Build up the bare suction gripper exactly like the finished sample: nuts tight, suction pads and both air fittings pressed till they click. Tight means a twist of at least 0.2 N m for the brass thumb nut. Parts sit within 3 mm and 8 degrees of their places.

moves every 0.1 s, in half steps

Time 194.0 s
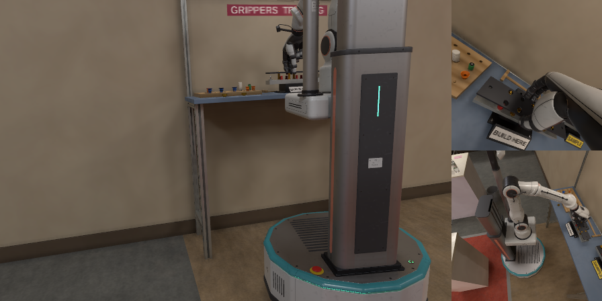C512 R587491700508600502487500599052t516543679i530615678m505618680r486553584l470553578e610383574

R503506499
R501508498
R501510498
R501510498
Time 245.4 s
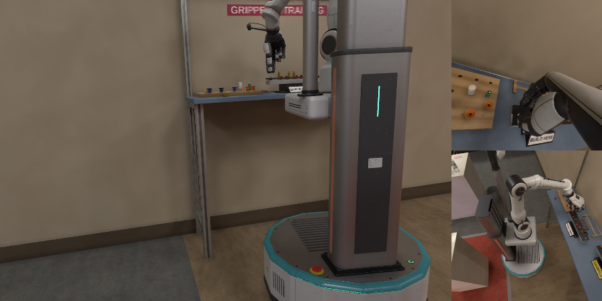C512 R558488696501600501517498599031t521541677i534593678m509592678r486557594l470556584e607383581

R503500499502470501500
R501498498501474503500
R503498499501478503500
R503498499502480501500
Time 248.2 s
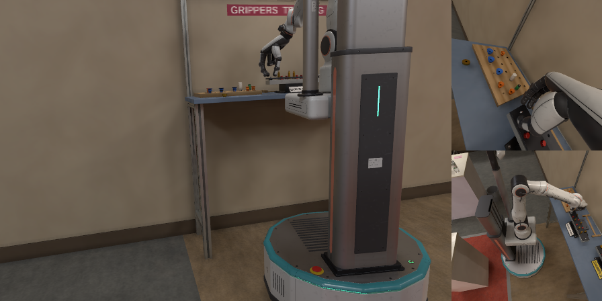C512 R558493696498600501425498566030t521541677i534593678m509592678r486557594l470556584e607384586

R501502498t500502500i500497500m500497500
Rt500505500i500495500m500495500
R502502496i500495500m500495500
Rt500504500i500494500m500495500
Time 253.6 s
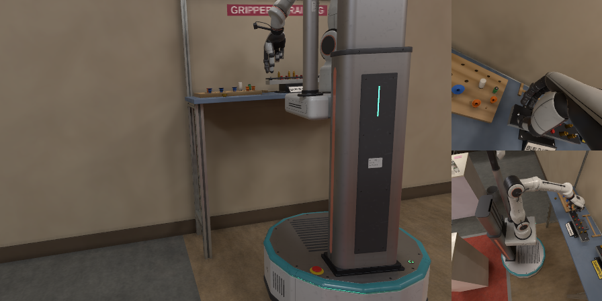C512 R558488696500600501494499600030t521541676i533592678m509592678r486557594l470556585e609383578

R503498499502480501500
R503500499502480501500
R501500498499480502500
R503500499499480502500
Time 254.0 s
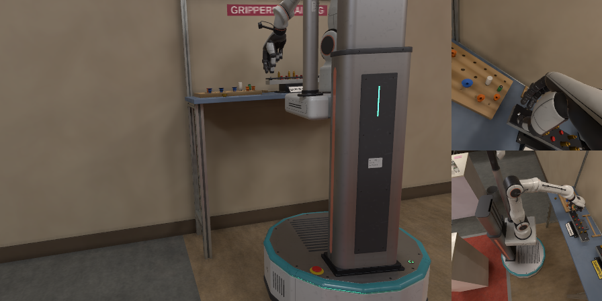C512 R558488696500600502478498598030t521541676i533592678m509592678r486557594l470556585e609383577

R503498499500480500500
R503498499500480500500
R502498501501480503500
R502500501501478503500
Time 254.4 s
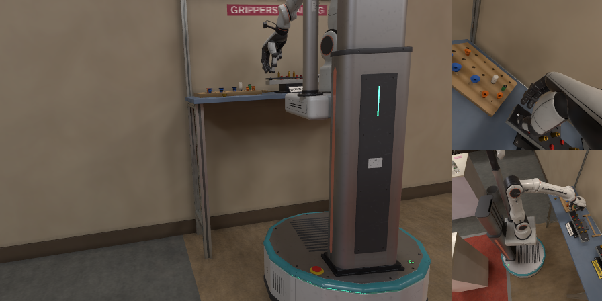C512 R558488696499600502463498593030t521541676i533592678m509592678r486557594l470556585e609383577

R503500499500478500500
R501500498500480500500
R501500498499480502500
R503500499499480502500
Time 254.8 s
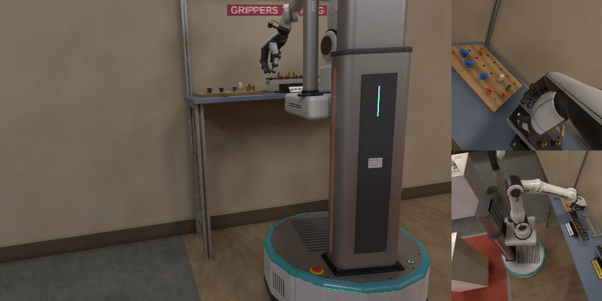C512 R558489696499600501449498586030t521541676i533592678m509592678r486557594l470556585e609383579

R503500499500480500500
R501500498500478500500
R503500499500478500500
R503500499499474502500
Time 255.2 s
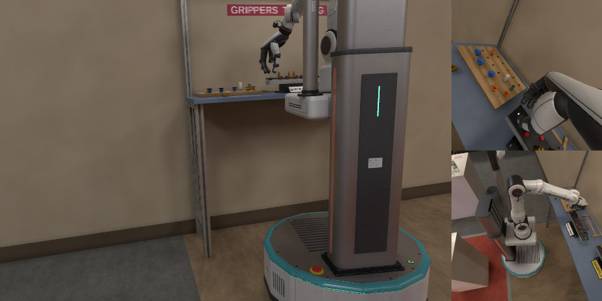C512 R558489696499600501435499576030t521541676i533592678m509592678r486557594l470556585e608383581

R503504499499470502500
R502514501501478503500
R501526498499490502500
R502520496500496500500
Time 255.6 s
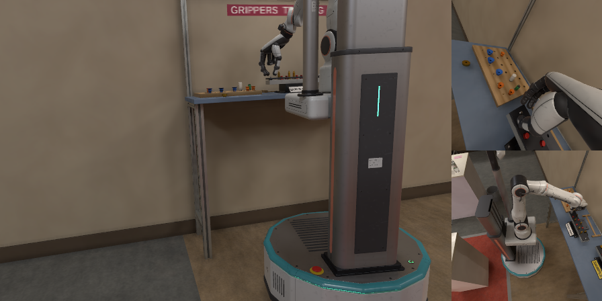C512 R558493696498600501425498566030t521541676i533592678m509592678r486557594l470556585e607384586

hold
R503498499
hold
Rt500502500i500497500m500498500
R500502500t500504500i500494500m500496500
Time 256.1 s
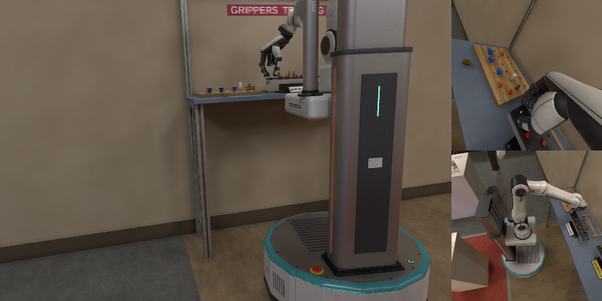C512 R558493696498600501425498566029t521542676i533592678m509592678r486557594l470556585e607384586

R500504500498502499500m500496500
Rt500503500i500494499m500496500
Rt500503500i500494499m500496500
Rt500503500i500495500m500496500
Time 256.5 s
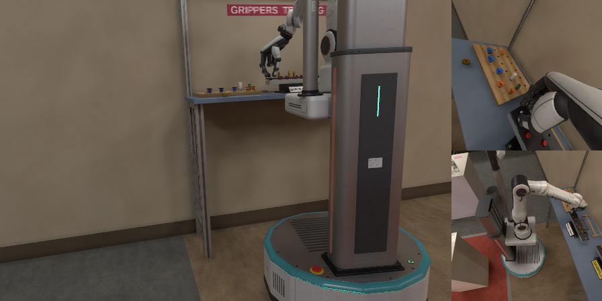C512 R558494696499600500426499567018t522546676i533584678m509587678r486557594l470556585e607384587

R501498498502502501500t500503500m500495500
R501498498502516501500t500503500i500496500m500495500
R501498498500530500500t500503500i500495500m500495500
R503498499500536500500t499503500i500495500m500495500
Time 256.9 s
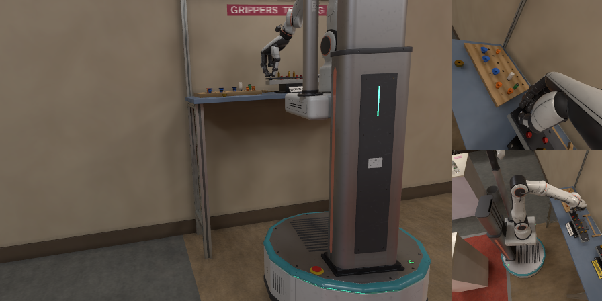C512 R558494696499600501434499575009t522550676i534579678m509581678r486557594l470556585e607384584

R501500498500538500500t499503500i500495500m500495500
R501500498501536498500t500504500i500496500m500495500
R500498500501532498500t500504500i500497500m500495500
R500496500501530498500t500504500m500497500
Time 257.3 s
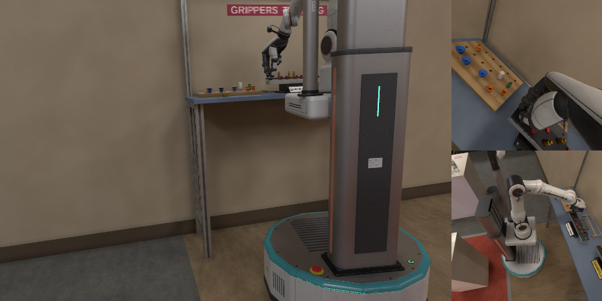C512 R558494696499600501456499590000t521554676i534574678m509575678r486557594l470556585e608383581

R500498500501528498500t500504500
R501498498501528498500t500504500
R501498498500530500500t500499500i500499500
R501500498500532500500t501505498i499497499m500497499r500500498l500500499
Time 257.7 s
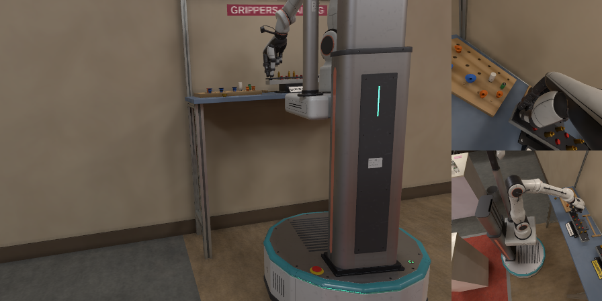C512 R558494696499600501477499597000t521556677i534573678m509573678r486557594l470556585e608383579

R501500498501534498500r500500497l500500497
R503498499499536497500t501506499i499497499m500497499r500500496
R502498501501536498500t501505499
R502498501501538498500t500502500i500498500m500499500r500501497l501501497
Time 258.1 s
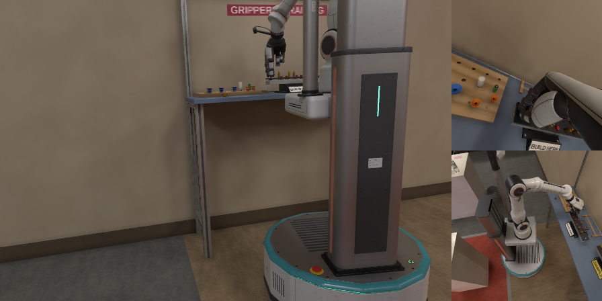C512 R558493696499600502504499600000t521557676i533572678m509572678r486557591l470556582e607383581

R500498500499538497500t500503499r500501497
R501500498499538497500r500501497l500501497
R503500499499528497500i500498499m499498499r500501498l500500498
R503500499r500501498
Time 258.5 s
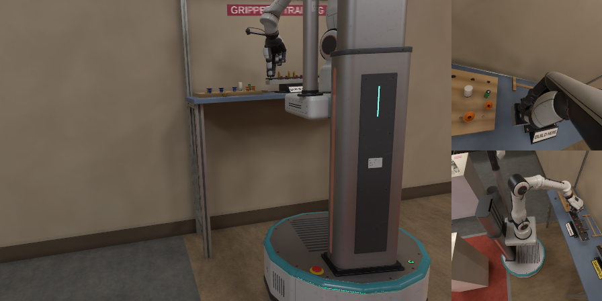C512 R558493696500600502530498596000t521557676i534571678m509572678r486558587l469557579e605384584

hold
R501500498500500500500
hold
R503500499
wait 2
Rt501506498i499497499m500497499r500500501
Rt501499499i500504500m500504499r500499502l501500502
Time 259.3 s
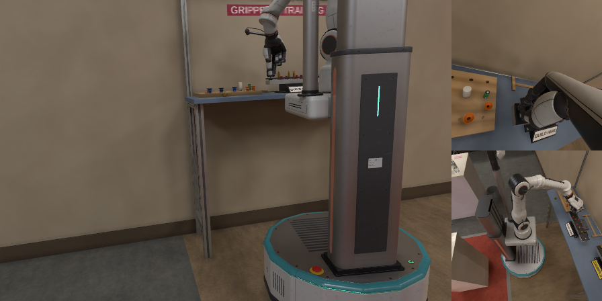C512 R558493696500600502530498595000t521557676i534571678m508572678r486559586l469557578e604384585

Rt500489500i500514501m501515501r500498504l501498504
Rt500483501i501515500m500521501r500498505l500499506
Rt500484501i500518500m500517501l500499504
Rr500500503
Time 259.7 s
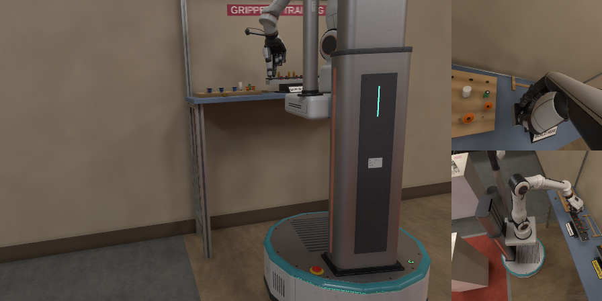C512 R558493696500600502530498595025t521543677i534586678m509591678r486556592l470555584e604384585

Rt500497500l501500501
hold
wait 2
R501496498
R501490498
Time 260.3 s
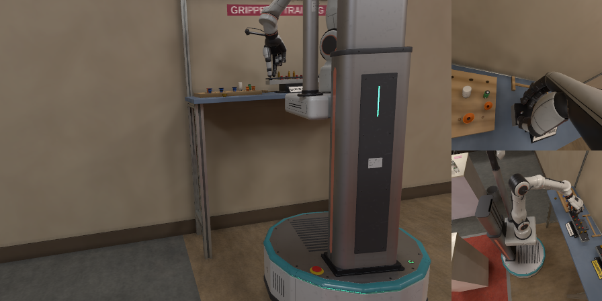C512 R558493696501600502530498595032t521539677i534593678m509593678r486557593l470555585e604384585

R503482499
R502474501
R503472499
R501482498
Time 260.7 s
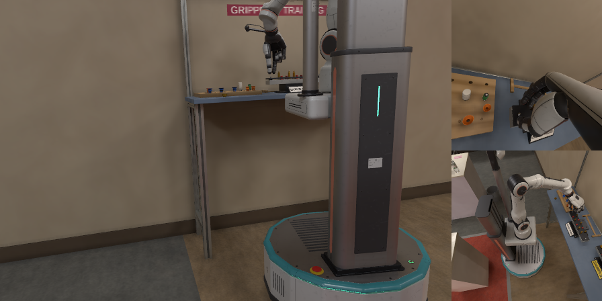C512 R558489696500600502530498595032t521539677i534593678m509593678r486557593l470555585e606384583

hold
hold
hold
R503498499500494500500t500501500i500499500m500499500
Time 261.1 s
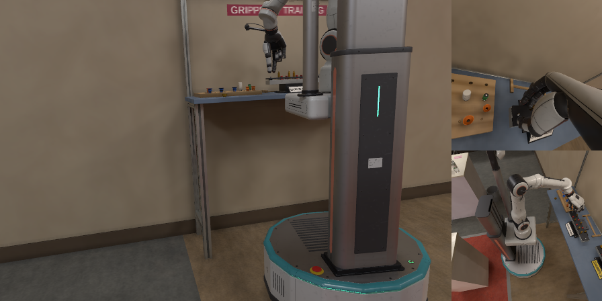C512 R558488696500600502530498595032t521539677i534593678m509593678r486557593l470555585e606384583

R503498499500486500500
R503498499500474500500
R501500498500466500500t500501500
R503498499501470503500
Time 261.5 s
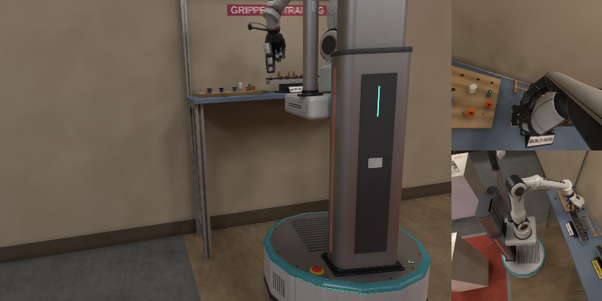C512 R558488696501600501513499599030t521540677i534592678m509592678r486557593l470555585e608383580

R503498499501476503500
R503498499502480501500
R501498498500480500500
R503498499500480500500
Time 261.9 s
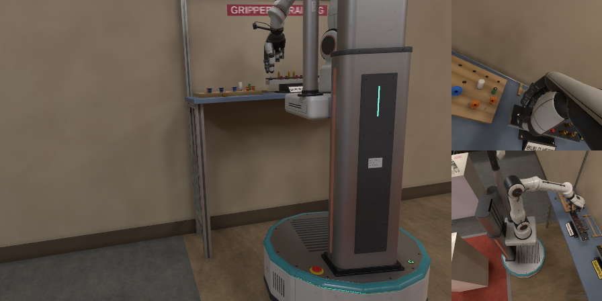C512 R558488696501600501496499600030t521541677i534592678m509592678r486557593l470555585e609383578

R503498499501478503500
R503500499501480503500
R503500499500480500500
R503500499500480500500
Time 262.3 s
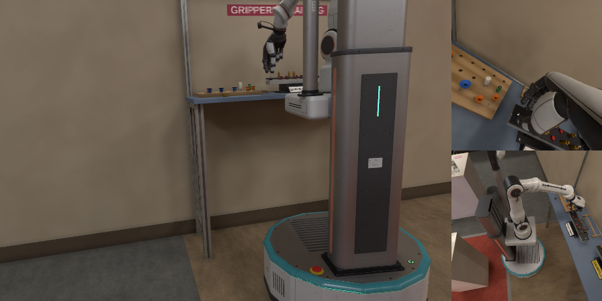C512 R558488696500600501480499598030t521541677i534592678m509592678r486557593l470555585e609383577

R501498498501480503500
R501498498501480503500
R503498499500480500500
R503500499500480500500
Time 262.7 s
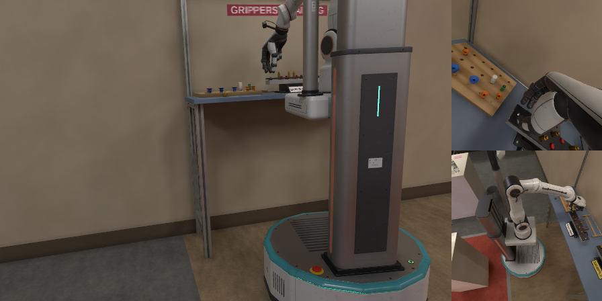C512 R558488696500600502465498594030t521541677i534592678m509592678r486557593l470555585e609383577

R503500499499478502500
R501500498499478502500
R500500500500480500500
R502500501500480500500
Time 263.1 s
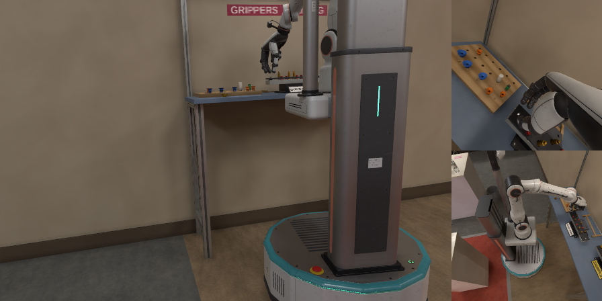C512 R558489696500600501451499587030t521541677i534592678m509592678r486557593l470555585e609383579

R503498499499480502500
R503498499499478502500
R503500499500478500500
R501502498500474500500
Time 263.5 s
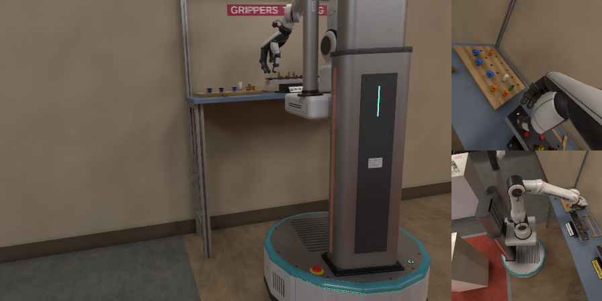C512 R558489696499600501437499578030t521541677i534592678m509592678r486557593l470555585e608383581

R501504498499470502500
R503514499499478502500
R503526499499490502500
R501520498
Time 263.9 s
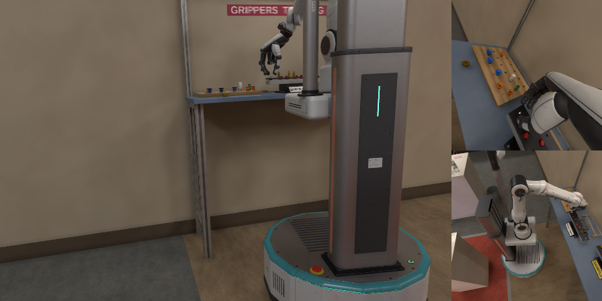C512 R558492696499600501425499567030t521541677i534592678m509592678r486557593l470555585e607384586

hold
hold
R502500496t500503500i500498500m500497500
R502502496503498499500t500505500i500496500m500495500
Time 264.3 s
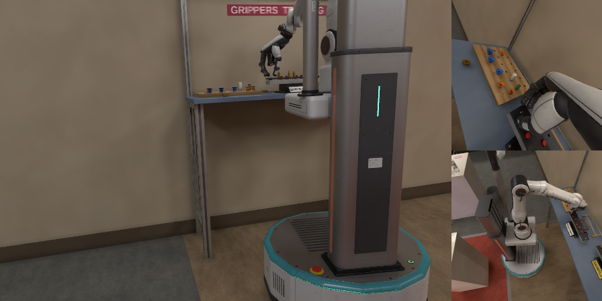C512 R558493696499600501425498567027t521542677i534591678m509591678r486557593l470555585e607384586

R503502499t500505500i500496500m500495500
Rt500505500i500495500m500495500
Rt500505500i500495500m500495500
R501498498500504500500t500505500i500495500m500495500
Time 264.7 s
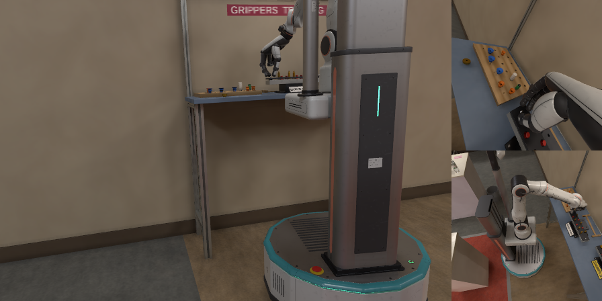C512 R558493696499600502425498566015t522549677i534585678m509584678r486557593l470555585e607384586

R501498498500516500500t500505500i500495500m500494500
R501500498500530500500t500505500i500495500m500494500
R501500498500538500500t500505500i500495500m500494500
R501498498500538500500t500505500i500495500m500494500
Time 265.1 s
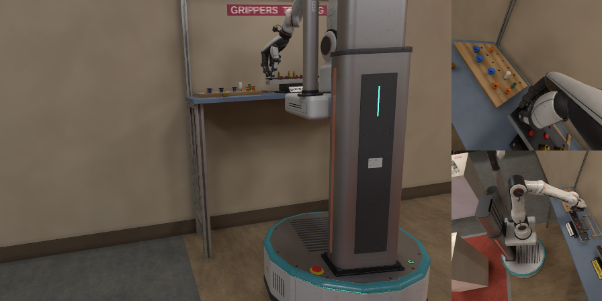C512 R558494696499600501442499581002t522555677i534579678m509577678r486557593l470555585e608383583

R500498500501534498500t500505500i500495500
R500498500501532498500t500502500m500499500
R501498498503530499500t500510496i499495498m500495497r499501499l500500499
R501498498503528499500t500506498i499498499m500497498r499501498l500501497
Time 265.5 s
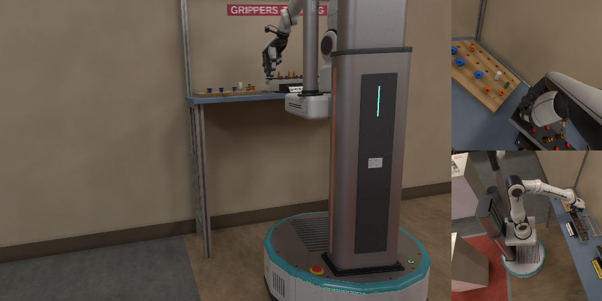C512 R558494696499600502463498593000t521559676i534574677m509573677r486557593l470555584e608383580

R501498498500528500500t500506498i499498499m500496499r500501497
R500498500500530500500t500503500i500499500m500498500r500501497l500501497
R502500501501532498500i500499500r500501496l500500497
R501500498501534498500t500503499l500500497
